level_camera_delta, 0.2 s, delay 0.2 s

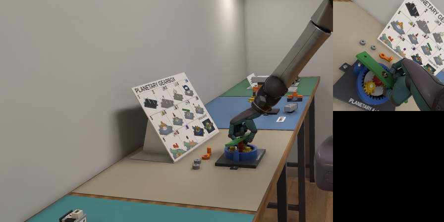R 227 422 1404, -6 100 -3, -91 -4 42, 0, tips 18 36 105, 21 47 106, 6 45 64, -10 42 57, -22 41 52. Camera 467, -2 20 98, 100 8 0

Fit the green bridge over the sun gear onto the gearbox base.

R500500500500500500517t498484502i497526502m500497506r500498506l501498506
